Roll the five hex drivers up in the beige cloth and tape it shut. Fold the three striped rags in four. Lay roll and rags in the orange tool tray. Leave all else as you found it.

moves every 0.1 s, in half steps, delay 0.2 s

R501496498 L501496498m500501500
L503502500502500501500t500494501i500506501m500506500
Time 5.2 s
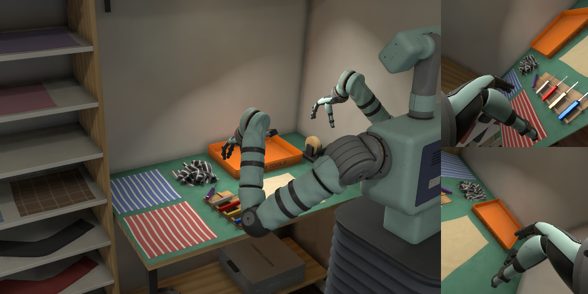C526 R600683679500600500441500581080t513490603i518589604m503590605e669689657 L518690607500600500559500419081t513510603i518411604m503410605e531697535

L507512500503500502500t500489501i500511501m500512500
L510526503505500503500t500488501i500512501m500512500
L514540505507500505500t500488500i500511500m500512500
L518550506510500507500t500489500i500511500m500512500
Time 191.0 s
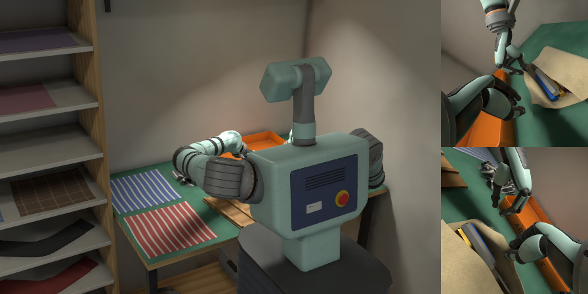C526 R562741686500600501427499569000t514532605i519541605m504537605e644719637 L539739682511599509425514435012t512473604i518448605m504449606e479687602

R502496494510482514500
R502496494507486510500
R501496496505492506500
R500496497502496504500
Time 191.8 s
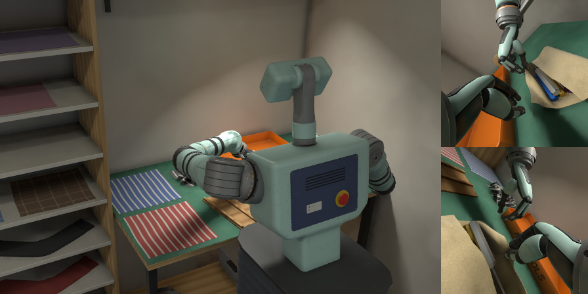C526 R563741685486599510418483555000t513532605i519541605m504537605e649720632 L539739682511599509425514435012t512473604i518448605m504449606e479687602

L503496495498494503500t500507500i500493500m500493499
L505496496497488505500t500513500i500488500m500487500
L506496495494484508500t500517500i500484500m500484500
L507496493491482509500t500518500i500482500m500482500
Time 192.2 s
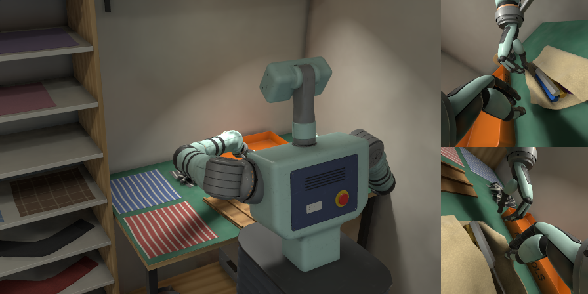C526 R563741685486599510418483555000t513532605i519541605m504537605e649720632 L539739682509599508427512432020t512477605i518444605m504444605e479685603

L509496494493482507500t500518500i500482500m500482500
L510496497493482507500t501516500i500485500m500482500
L509496494490482507500t501513499e522476513
L509496494491482506500i500495500
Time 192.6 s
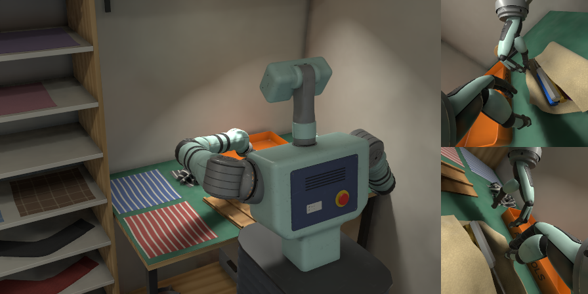C526 R563741685486599510418483555000t513532605i519541605m504537605e649720632 L541739681502600503437504422063t512498605i518422605m503422605e482680606

L508496496491482506500i500497500
L508496496491480506500t500501500
L508496496491480506500
L509496494491482506500
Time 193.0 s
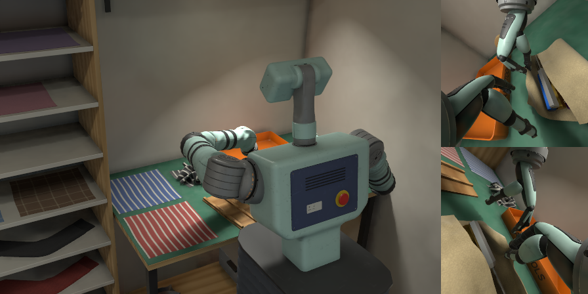C526 R563741685486599510418483555000t513532605i519541605m504537605e649720632 L543739681498600496447496415081t513508604i518414605m503413605e485677608

L509496494491482506500
L508496496489482505500
L508496496489482505500
L509496494489482505500
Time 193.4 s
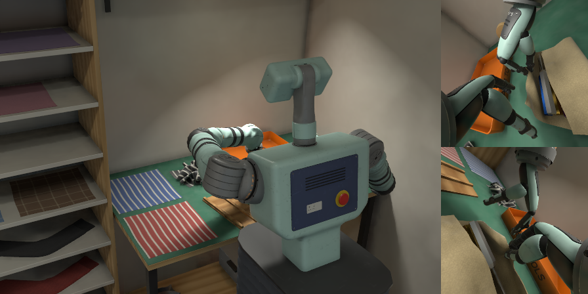C526 R563741685486599510418483555000t513532605i519541605m504537605e649720632 L544739680495599488461487409081t513508604i518414605m503413605e490674609

L506496495490482503500
L506496495490482503500
L508496496490480503500
L508498496489480502500
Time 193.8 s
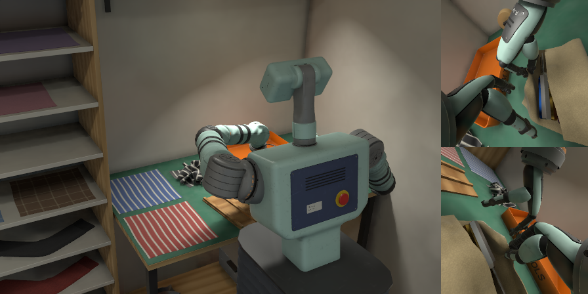C526 R563741685486599510418483555000t513532605i519541605m504537605e649720632 L546739679495597478476478406081t513508604i518414605m503413605e498672611

L506498495489482502500
L505498496492484501500
L505500496492486501500
L503506495494490501500
